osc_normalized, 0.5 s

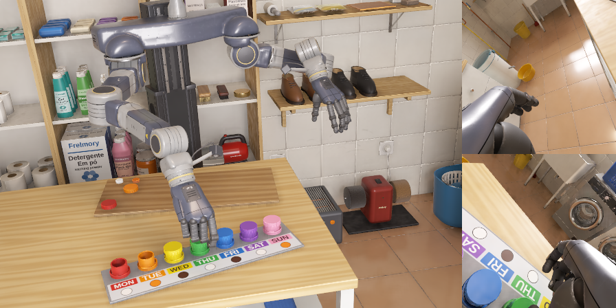R 753 -281 50, 0 0 -100, 100 -2 0, 29, tips 16 16 107, 16 77 107, 6 43 74, -10 40 66, -22 39 59. L 463 279 112, 0 0 -100, -100 1 0, 96, tips 15 12 123, 21 -106 124, 4 -106 125, -13 -107 122, -28 -104 102. Base. Camera 1666 -649 691, -82 41 -40, 47 88 -7

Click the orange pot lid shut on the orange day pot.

[-0.255, -0.022, 0.001, 0.000, 0.003, -0.222, 0.14, -0.007, -0.050, 0.056, -0.008, 0.047, 0.061, 0.000, 0.000, 0.000, 0.000, 0.000, 0.000, 0.000, 0.000, 0.000, 0.000, 0.000, 0.000, 0.000, 0.000, 0.000, -1.00, 0.000, 0.000, 0.000, 0.000, 0.000, 0.000, 0.000, 0.000, 0.000, 0.000, 0.000, 0.000, 0.000, 0.000, 0.000, 0.000, 0.000, 0.000]
